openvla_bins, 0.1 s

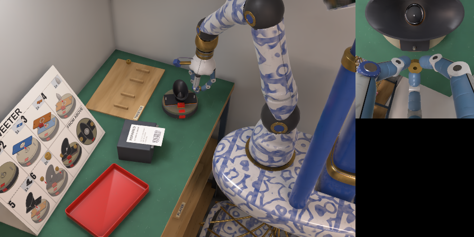R 76 -111 1503, -8 69 72, 39 -65 66, 14, tips 0 -15 146, 13 8 146, -12 7 146. Base. Camera 1946, 1 -67 -74

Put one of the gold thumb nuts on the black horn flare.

127 129 129 128 128 128 0 128 128 128 128 128 128 128 128 128 128 128 128
